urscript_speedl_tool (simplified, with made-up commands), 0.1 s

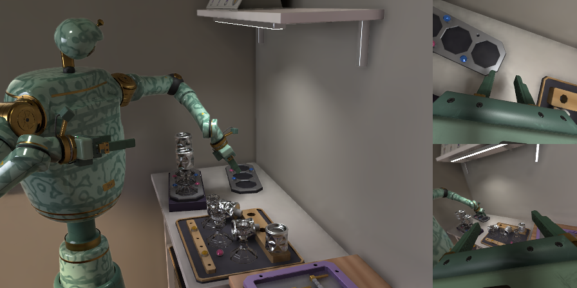R -256 324 1087, 75 9 66, 66 -12 -74, 110. L 61 659 1766, 48 87 14, 31 -2 -95, 41. Base. Camera 784, -1 30 95, 100 3 0

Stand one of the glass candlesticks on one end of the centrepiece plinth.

right: speedl(in_tool([0.000, 0.000, 0.000, 0.00, 0.00, 0.00]), a=5)
right: rq_move(0)
left: speedl(in_tool([-0.032, 0.226, -0.043, -0.30, 0.06, 0.51]), a=5)
left: rq_move(147)
set_base([0.000, 0.000, 0.00])
